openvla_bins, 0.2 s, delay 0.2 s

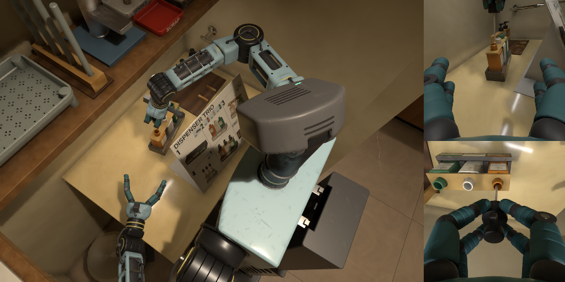R -203 -86 979, -27 31 91, -36 85 -39, 10, tips 19 -12 130, 19 14 130, -19 13 130, -19 -11 130. L -239 149 959, 9 -86 51, 98 17 11, 112, tips 19 66 131, 19 -66 131, -19 -66 131, -19 66 131. Base. Camera 1099, 4 -44 -90

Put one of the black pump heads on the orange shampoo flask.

128 128 128 128 128 128 0 127 125 129 129 132 130 129 131 130 129 124 130 128 128 128 128 128 128 255 128 128 128 128 128 128 128 128 128 128 128 128 128 128 128
